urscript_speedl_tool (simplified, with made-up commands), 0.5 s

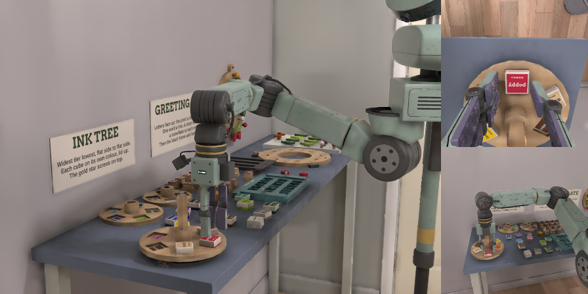R -20 381 1099, 0 100 0, -41 -1 -91, 42. Camera 450, 0 19 98, 100 0 0

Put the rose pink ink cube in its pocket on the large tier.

speedl(in_tool([-0.083, -0.187, -0.031, 0.00, 0.00, 0.16]), a=5)
rq_move(167)
